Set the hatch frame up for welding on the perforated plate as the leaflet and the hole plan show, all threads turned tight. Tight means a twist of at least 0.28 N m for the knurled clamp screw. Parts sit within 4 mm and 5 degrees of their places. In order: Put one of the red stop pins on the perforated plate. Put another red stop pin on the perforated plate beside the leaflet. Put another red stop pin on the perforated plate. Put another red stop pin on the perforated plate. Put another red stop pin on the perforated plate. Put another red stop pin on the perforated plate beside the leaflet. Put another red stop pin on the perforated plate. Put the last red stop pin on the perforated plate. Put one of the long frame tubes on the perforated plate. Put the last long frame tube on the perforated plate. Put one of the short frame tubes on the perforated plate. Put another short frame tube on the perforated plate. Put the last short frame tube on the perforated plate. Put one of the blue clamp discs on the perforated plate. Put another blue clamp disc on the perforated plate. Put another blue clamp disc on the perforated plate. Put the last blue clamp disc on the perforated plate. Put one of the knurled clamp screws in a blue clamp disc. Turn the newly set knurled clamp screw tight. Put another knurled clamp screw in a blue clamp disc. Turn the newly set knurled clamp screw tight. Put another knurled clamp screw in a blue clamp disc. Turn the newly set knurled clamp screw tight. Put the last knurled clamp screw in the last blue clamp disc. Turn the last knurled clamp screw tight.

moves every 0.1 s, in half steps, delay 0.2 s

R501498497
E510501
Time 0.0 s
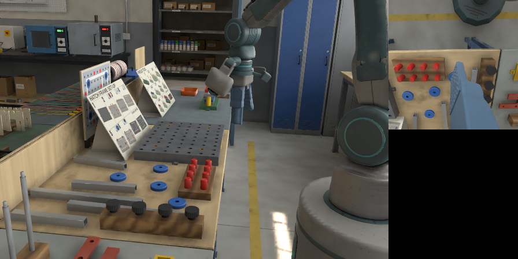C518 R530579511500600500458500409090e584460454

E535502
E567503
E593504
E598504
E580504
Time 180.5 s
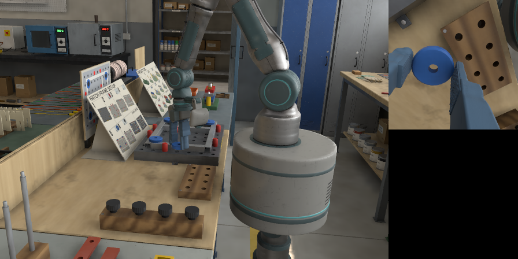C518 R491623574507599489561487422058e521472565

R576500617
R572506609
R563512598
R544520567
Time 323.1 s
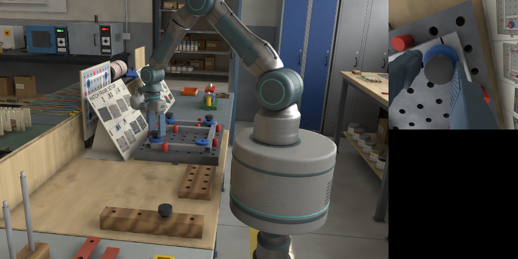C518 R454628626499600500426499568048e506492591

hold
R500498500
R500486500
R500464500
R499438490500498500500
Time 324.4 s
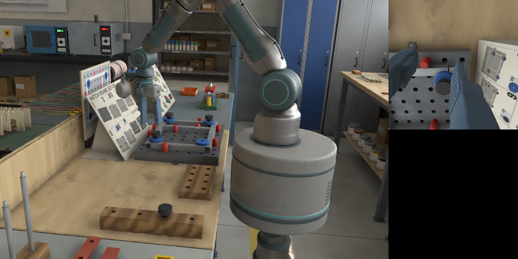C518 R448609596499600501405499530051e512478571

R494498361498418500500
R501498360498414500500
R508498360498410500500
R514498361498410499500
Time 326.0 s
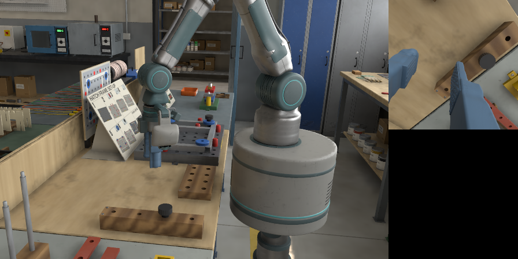C518 R474609491499600501549502413051e526471522

R548564423497448498500
R532574451499462499500
R518566478499476499500
R508542494
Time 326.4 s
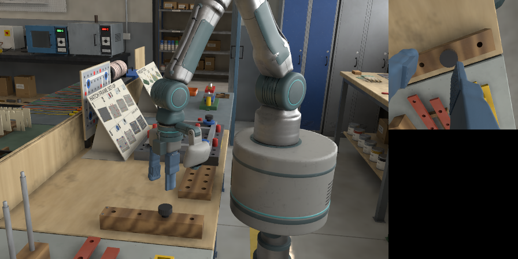C518 R484620475500600501577501436051e525477510

hold
hold
R503498500498500501500
hold
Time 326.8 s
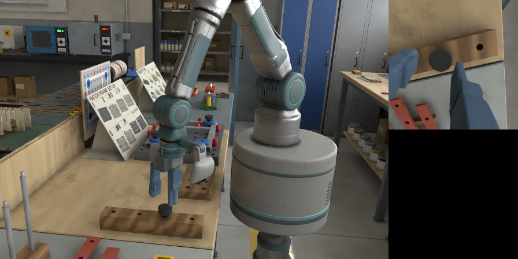C518 R485626474500600500579500439051e522480507

hold
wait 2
R502498503
hold
R502498503
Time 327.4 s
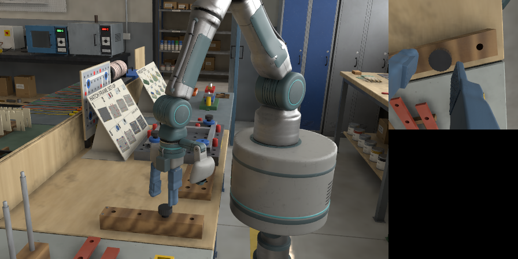C518 R485626474500600500579500439051e522480507

hold
hold
R503518500
R503540500
R501550502
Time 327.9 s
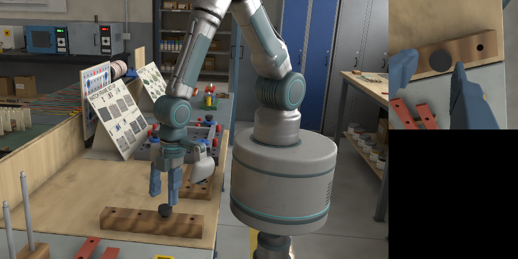C518 R485627474499600500579500439051e521481507

R498540504500500500477
R501522504
hold
R503498500
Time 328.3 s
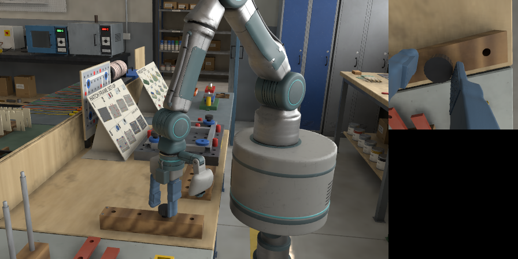C518 R484636475500600500579500439045e516486503

hold
hold
R501494502
R501474502
R503452500
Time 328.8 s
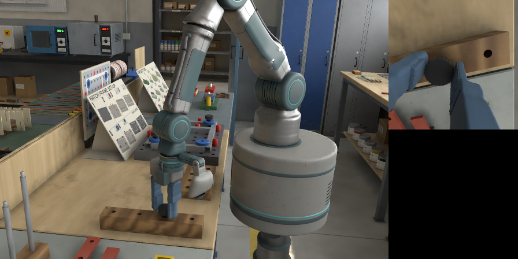C518 R484636475500600500579500439038e516486503

R503424500
R502408503
R501396512500498500500
R503398523500494500500
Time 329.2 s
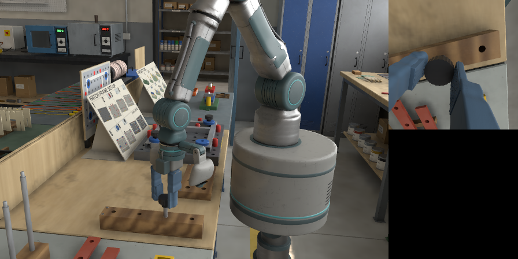C518 R484623475499600499579500439038e523478509

R503418550500492500500
R503442575502488499500
R504470605502484499500
R504488626502480499500
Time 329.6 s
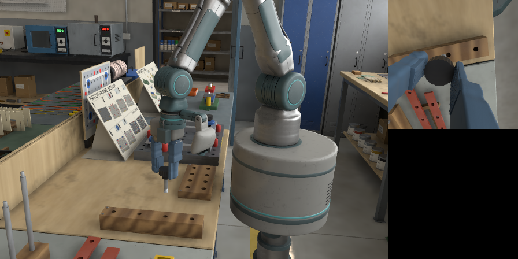C518 R485607484500600499583500443038e533469521

R505498639503478501500
R507498642503478501500
R506498642503476501500
R507498643503474501500
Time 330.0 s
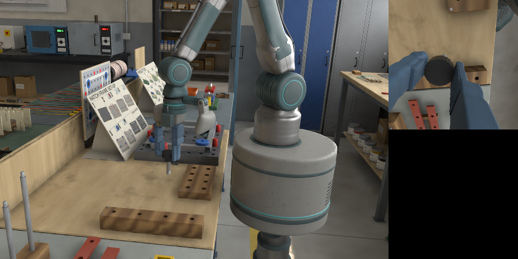C518 R485606506500600499589499454038e536466531

R509498642503472501500
R515498642504472500500
R523500642504472501500
R529500639504472499500
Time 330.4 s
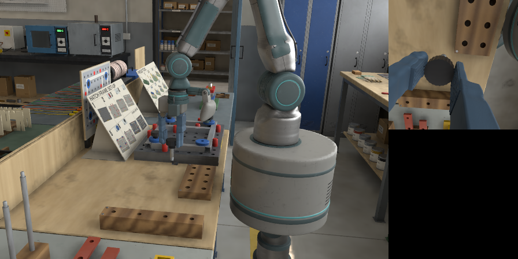C518 R486605538500600498596499474038e540463545

R539498639504472499500
R543498637504472499500
R548498635504474500500
R549498635504474500500
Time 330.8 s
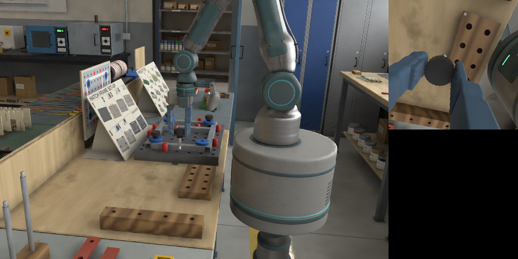C518 R492606562500600498600499490038e542462552

R551498635504474500500
R551500633504476500500
R551500634504478498500
R549502630504478498500
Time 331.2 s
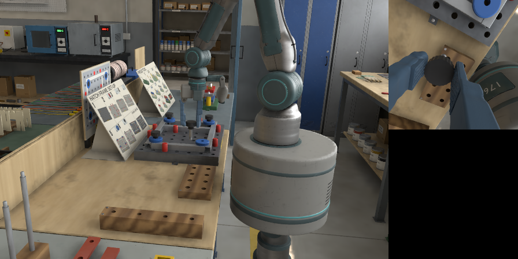C518 R503606592500600498599500510038e546462564

R542516613504482499500
R534534590505486497500
R521544554505492497500
R509544525502494499500
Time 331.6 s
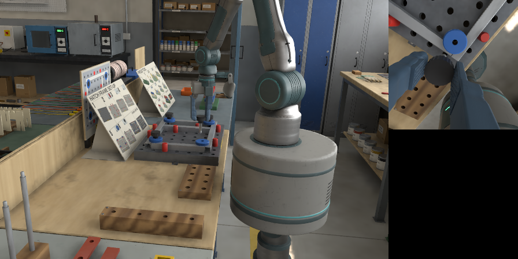C518 R511609614501600499597500523038e545465576

R503528503
hold
R501498498
hold
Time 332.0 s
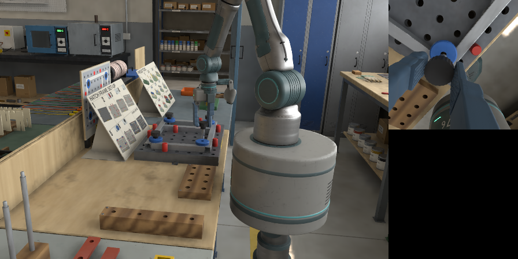C518 R512615618501600500597499525038e541468582

hold
hold
hold
R499498496
hold
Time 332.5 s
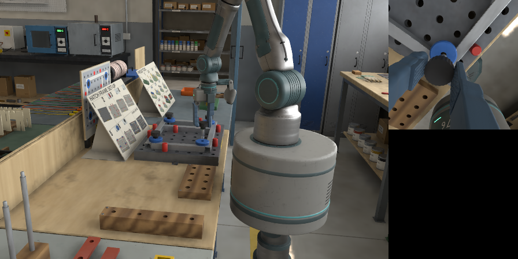C518 R512615618501600500597499525038e541468582

hold
hold
R501504498
R501512498
R501518498
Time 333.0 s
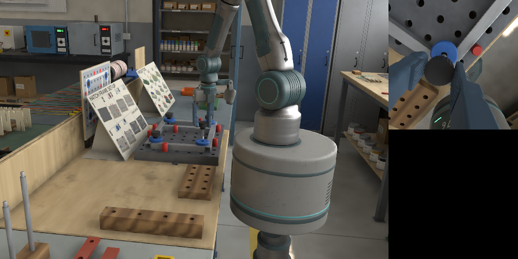C518 R512615618501600500597499525038e541468582

R502516499
R503510497
hold
hold
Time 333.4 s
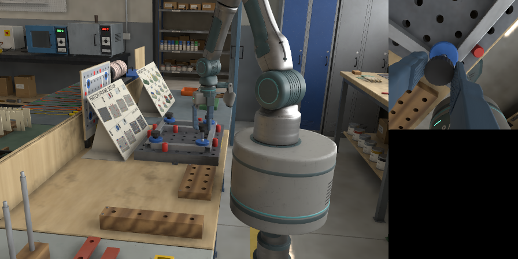C518 R512619618501600500597499525038e539470585

R501496498
hold
R501506498
R501524498
R501536498
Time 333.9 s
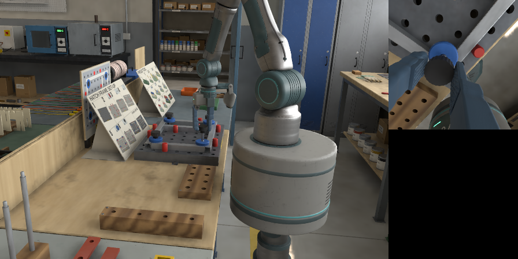C518 R512619618501600500597499525038e538470585

R501536498
R502526494502514501500
R503512490502538501500
R501500486502570500500
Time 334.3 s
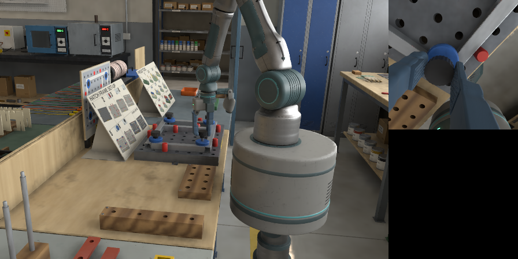C518 R512626618501600500597499525038e534474591

R499500482500600500500
R496500478500620500500
R492500479498628500500
R488500481498628501500
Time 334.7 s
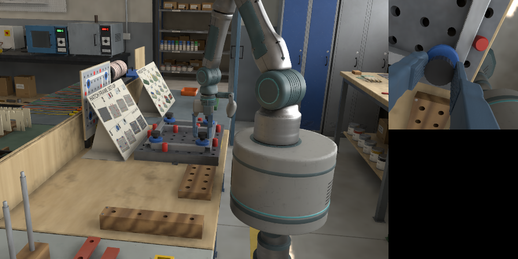C518 R512627615501600500596499472038e533474589

R484500484498628501500
R482500490499628501500
R481500494499630502500
R480500498499630502500
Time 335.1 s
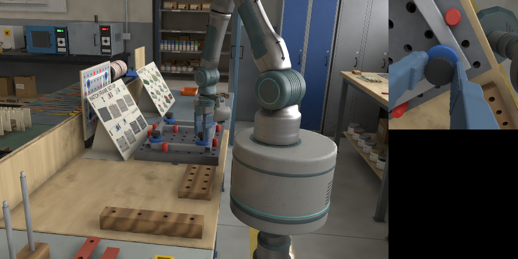C518 R509627612501600500539499408038e532474588

R480500503500630502500
R483500507500630502500
R485500510501630502500
R489500515501630502500
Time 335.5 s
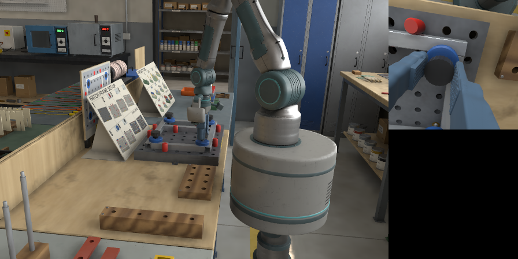C518 R506627612500600499463499407038e530474588

R492500517501630501500
R496500519502630501500
R500500519502628501500
R507500519502628500500
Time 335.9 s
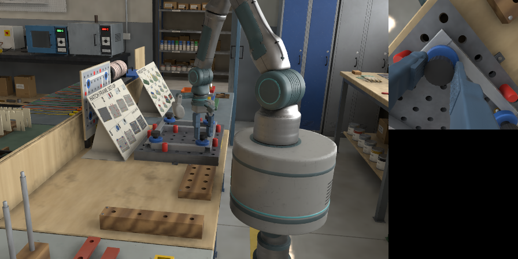C518 R503627615499600499402499481038e529475589

R511500519502630500500
R515500516502630499500
R518500512502630499500
R521500509501630499500
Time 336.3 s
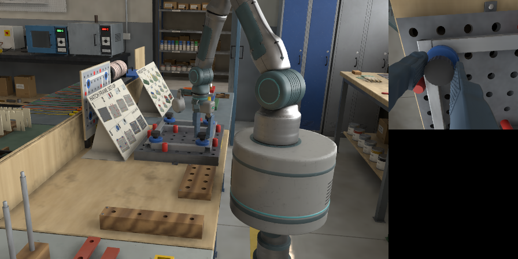C518 R504627619498600500424499564038e531476591

R523500504501630498500
R521500501501616498500
R518500498500592498500
R512500497500560498500
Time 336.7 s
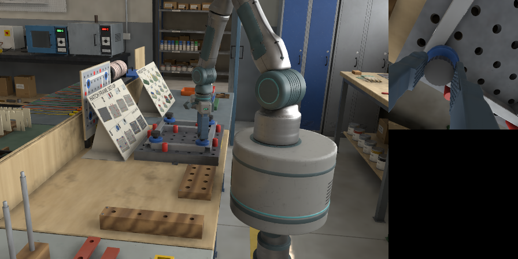C518 R507627621499600501491499600038e532476592

R508500498500530498500
hold
hold
R502500499500500500510
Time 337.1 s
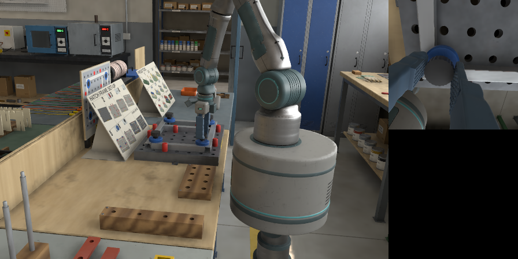C518 R509627621500600501537499593038e533475592

R502500499500500500509
hold
hold
R502498499500496500500
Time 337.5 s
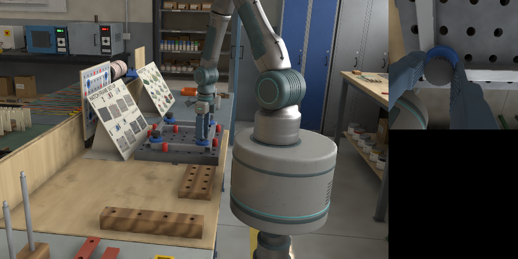C518 R509628621500600501537499593047e533476592

R498496501500474500500
R494496502498448501500
R485496501498414501500
R481498498500388500500
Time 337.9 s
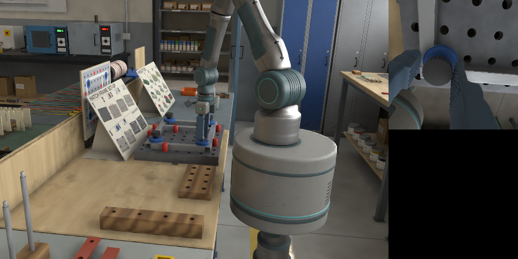C518 R509628622500600501526499596047e533476593

R478498493500374500500
R478498486500372500500
R482496482500372500500
R486496478500372500500
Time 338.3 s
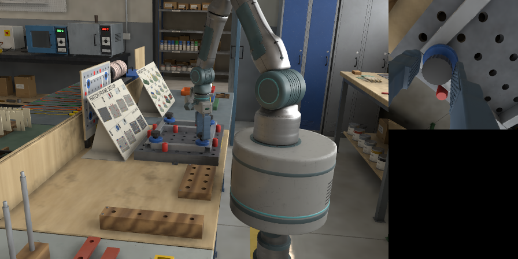C518 R504628621500600500443500582047e530476592

R491498475499372501500
R497498474499372503500
R503498474501372502500
R506498476500372500500
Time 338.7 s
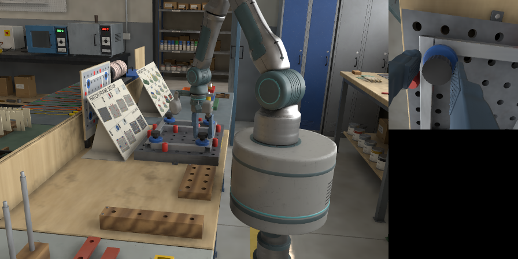C518 R502628616500600500400500507047e529476590

R510498475500372500500
R515498478500372500500
R521498483500372500500
R523498487500372500500
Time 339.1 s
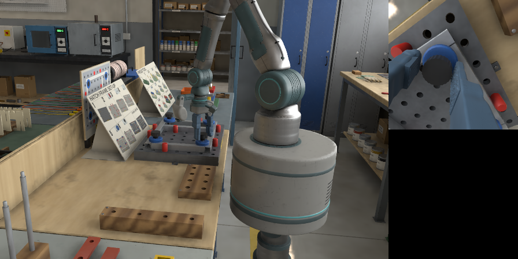C518 R503628613500600500424500435047e529475588

R524498493500372500500
R525498499500372500500
R524498504500372498500
R523498509500372498500
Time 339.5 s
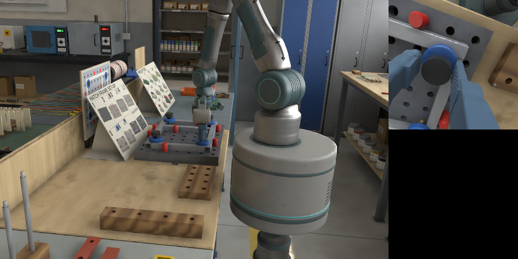C518 R508628611499600500514500401047e531474588

R521498512500372500500
R518498517500372500500
R514498520500372500500
R508498521502376499500
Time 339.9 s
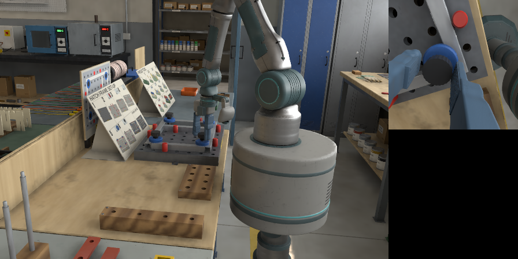C518 R512628613499600500585500448047e534474590

R499498517502396499500
R495496511502422500480
R496498504500458500500
hold
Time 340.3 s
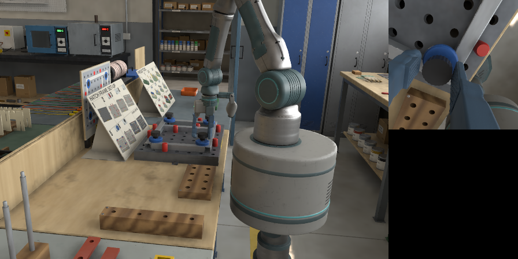C518 R512628617500600500598500518047e534474591

R500498498
R501498498502500501500
hold
hold
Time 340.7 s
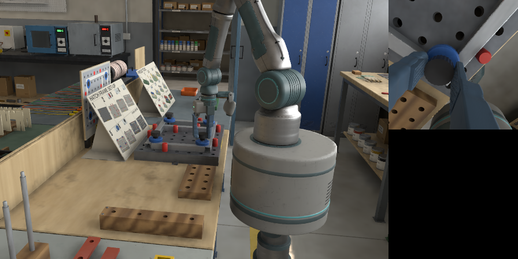C518 R512628617500600500597500525038e534474591

R502498494500526500500
R503498490500554500500
R501498484500588500500
R498498480500612500500
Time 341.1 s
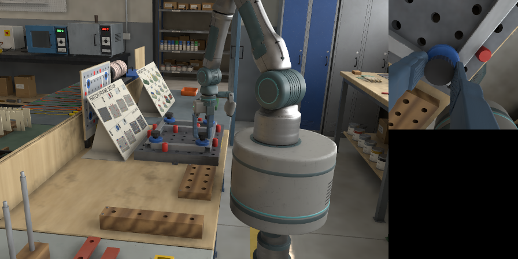C518 R512628617500600500600500509038e534474591

R494498478500626500500
R490498480500628500500
R487498484498628501500
R484498488500628503500
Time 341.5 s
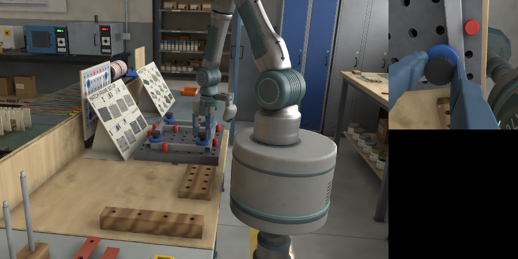C518 R511628613501600501575500433038e532474589

R481498492500630503500
R480498496499630502500
R482498501500628502500
R482498505502628502500
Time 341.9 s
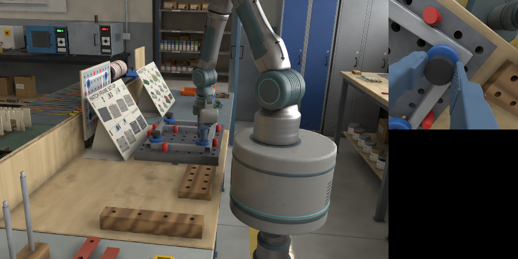C518 R508628611501600500506500400038e531474588

R484498509501628502500
R486498512501628502500
R490498516501628502500
R494498518502628501500
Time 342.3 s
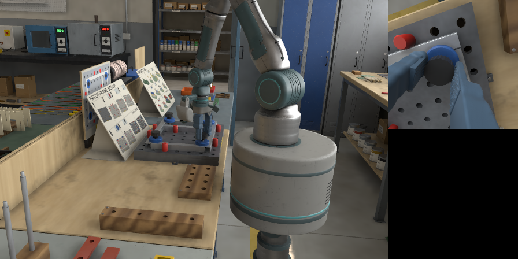C518 R503628613500600499419500441038e529475589

R498498519503628499500
R504498519502628500500
R509498518502628500500
R513498517501628498500
